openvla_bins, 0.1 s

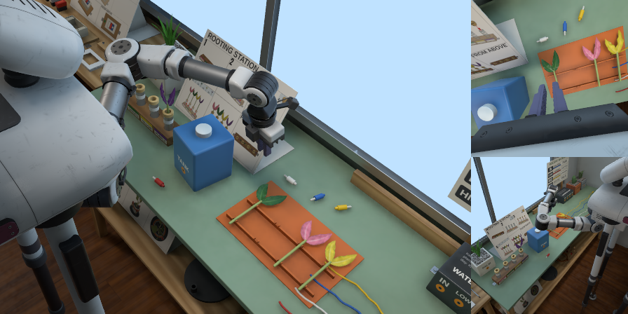R 77 -22 1290, 8 60 80, 62 60 -51, 14. Base. Camera 1156, 6 -69 -72

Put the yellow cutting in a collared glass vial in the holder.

128 128 128 128 128 128 32 131 123 128
